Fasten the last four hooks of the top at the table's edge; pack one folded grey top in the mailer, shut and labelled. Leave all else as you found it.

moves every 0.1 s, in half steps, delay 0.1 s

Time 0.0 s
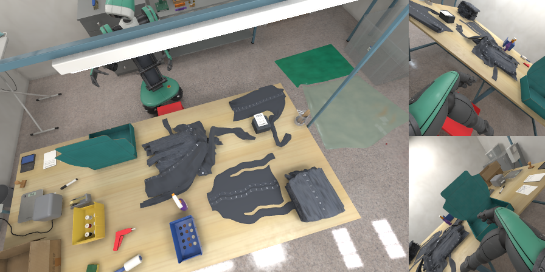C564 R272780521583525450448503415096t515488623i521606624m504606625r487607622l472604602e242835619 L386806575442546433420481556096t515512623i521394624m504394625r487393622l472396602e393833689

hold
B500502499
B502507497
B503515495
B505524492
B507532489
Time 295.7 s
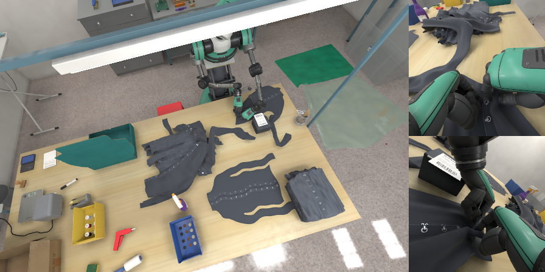C564 R550859479501598479498479402000t515540623i516555625m507545562r490543556l478542551e476840550 L555861471475589538575493566000t521456580i517453624m506457575r490460566l478461560e586810549

R503508497508502500500
hold
hold
hold
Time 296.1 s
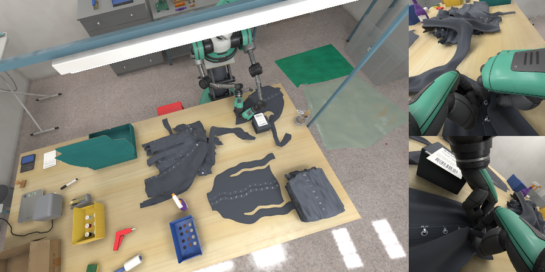C564 R550860478500599484496484401000t515540623i516555625m507545562r490543556l478542551e478838548 L555861471475589538575493566000t521456580i517452624m506457575r490460566l478461560e586809549

R500502498504500501500
R500504498 Li500501500
hold
R500502500502500500500 L500502500
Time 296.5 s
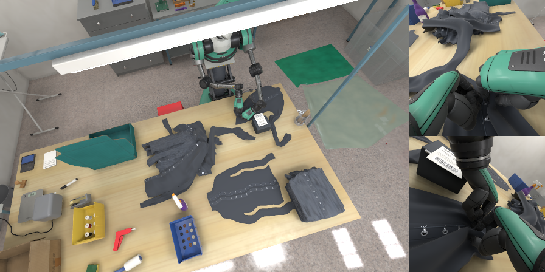C564 R550860478499599486496486401000t515540623i516555625m507545562r490543556l478542551e478837548 L555861471475589538575493566000t521456580i517453624m506457575r490460566l478461560e586809549

L502498500i500500499
L503492497i500500499
L503490497
R500502500 L503488495
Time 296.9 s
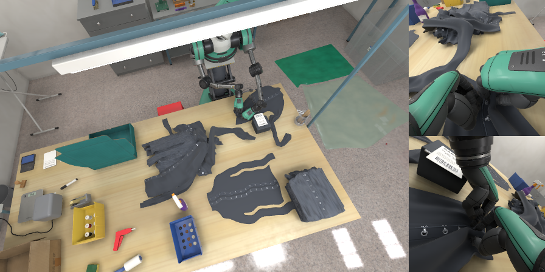C564 R550860478500599486496486401000t515540623i516555625m507545562r490543556l478542551e478837548 L556860471475589538575493566000t521456580i517453623m506457575r490460566l478461560e586809549

L501492498i500499501
Li500498502
Li500499501
hold
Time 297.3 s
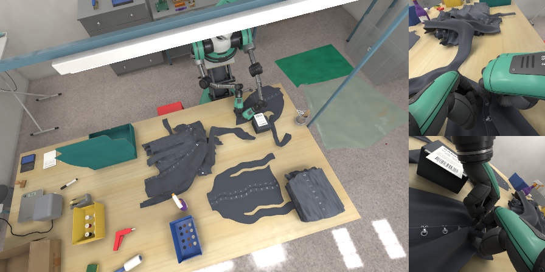C564 R550860478500599486496486401000t515540623i516555625m507545562r490543556l478542551e478837548 L556859470475589538575493566000t521456580i517451625m506457575r490460566l478461560e586808549

Li500501500
L502500501500496502500
L505498503500486502500
L506498507502480501500
L504500509502478501500
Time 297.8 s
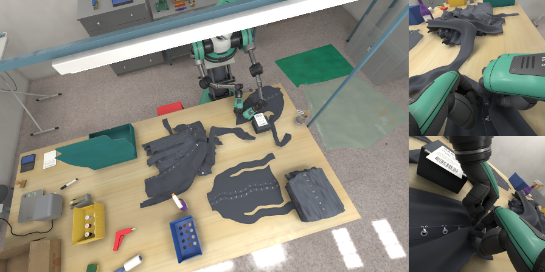C564 R550860478500599486496486401000t515540623i516555625m507545562r490543556l478542551e478837548 L556859471473589537571493570000t521456580i517452625m506457575r490460566l478461560e588810550

L501500512500484502500
L499504513500488502500
L500506510
L499512504
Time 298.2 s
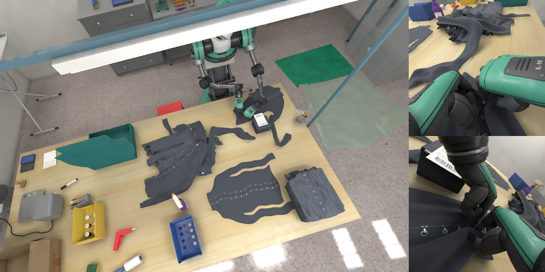C564 R550860478500599486496486401000t515540623i516555625m507545562r490543556l478542551e478837548 L556859473468588534564493577000t521456580i517452625m506457575r490460566l478461560e593817556

L500512500500498500500
hold
hold
hold
hold
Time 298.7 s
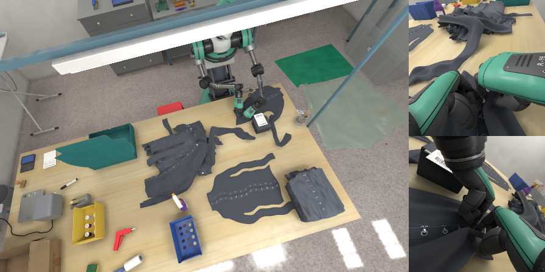C564 R550860478500599486496486401000t515540623i516555625m507545562r490543556l478542551e478837548 L556860473467588534562494578000t521456580i518453624m506457575r490460566l478461560e593819557

L502502500i499499500
L503502497
L503504497
L503504497
L503502497i500499500
L505502497
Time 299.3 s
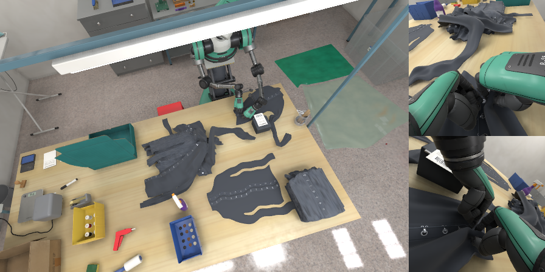C564 R550860478500599486496486401000t515540623i516555625m507545562r490543556l478542551e478837548 L556861473467588534562494578000t521456580i517453624m506457575r490460566l478461560e593818557

Li500500501
hold
hold
L501498498500502500500i499499500
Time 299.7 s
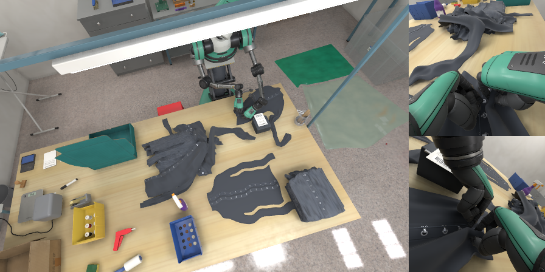C564 R550860478500599486496486401000t515540623i516555625m507545562r490543556l478542551e478837548 L557861472467588534562493578000t521456580i518454624m506457575r490460566l478461560e593818556

L501492496500504500500
L502490491500506500500
L502490491500510500500i500501500
L502494493
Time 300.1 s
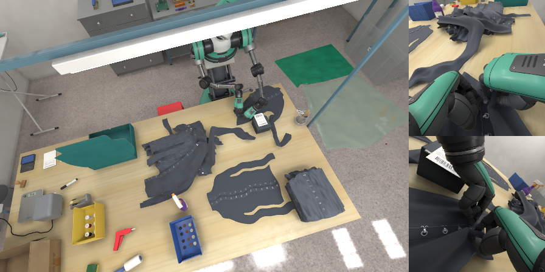C564 R550860478500599486496486401000t515540623i516555625m507545562r490543556l478542551e478837548 L557859471468588535565493576000t521456580i517453624m506457575r490460566l478461560e592816555

hold
Li500499500
Li500498501
Li500499501
L499500502500498500500
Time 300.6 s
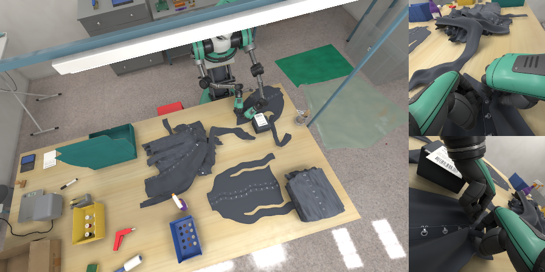C564 R550860478500599486496486401000t515540623i516555625m507545562r490543556l478542551e478837548 L558859471469588536567493574000t521456580i517452624m506457575r490460566l478461560e591813553

L497500505500496500500i499500500
L496502509500494500500i500499500
L494504510500492500500
L496508509
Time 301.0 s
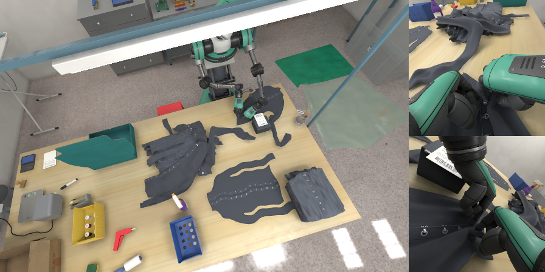C564 R550860478500599486496486401000t515540623i516555625m507545562r490543556l478542551e478837548 L557859472468588535564493576000t521456580i517453624m506457575r490460566l478461560e592816555

L499510504
L500510500i499498501
R500500500
R499500502e494498493 L500502500
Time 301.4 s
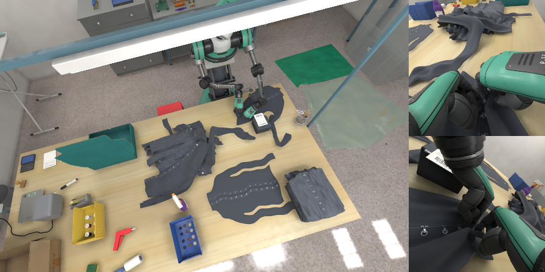C564 R550860478500599486496486401000t515540623i516555625m507545562r490543556l478542551e478837548 L557861473468588534563493577000t521456580i518454624m506457575r490460566l478461560e592818556

R499498502500498500500e492500494 Li499497501
R499498502
R497498503500496500500 Li499497501
R497500503 Li499496501
